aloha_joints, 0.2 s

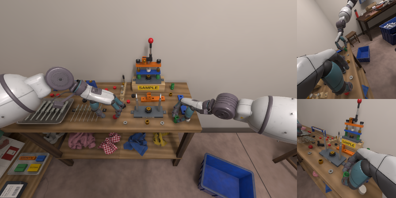R joints 90 66 -88 118 -122 29 -130, 627 -163 50, -9 41 -91, 94 33 6, 15, tips 22 38 153, 34 73 155, 9 74 154. L joints 80 64 -61 119 97 -58 -36, 583 184 136, 1 -6 -100, -18 98 -6, 47, tips 21 -24 153, 34 -92 154, 9 -92 154. Torso joints 444. Base. Head 0 46. Camera 214 0 620, 69 0 -72, 0 -100 0
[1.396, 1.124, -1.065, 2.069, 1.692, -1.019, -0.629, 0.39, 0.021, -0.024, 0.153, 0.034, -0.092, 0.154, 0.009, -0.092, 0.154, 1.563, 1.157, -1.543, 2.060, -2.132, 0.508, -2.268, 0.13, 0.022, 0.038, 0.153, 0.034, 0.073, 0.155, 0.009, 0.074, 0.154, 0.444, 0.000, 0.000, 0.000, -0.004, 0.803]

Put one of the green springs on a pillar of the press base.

[1.397, 1.125, -1.064, 2.069, 1.692, -1.020, -0.628, 0.40, 0.021, -0.025, 0.153, 0.034, -0.092, 0.154, 0.009, -0.092, 0.154, 1.614, 1.153, -1.542, 2.092, -2.117, 0.553, -2.240, 0.01, 0.023, 0.052, 0.150, 0.032, 0.067, 0.153, 0.008, 0.067, 0.152, 0.443, 0.000, 0.000, 0.000, -0.003, 0.803]
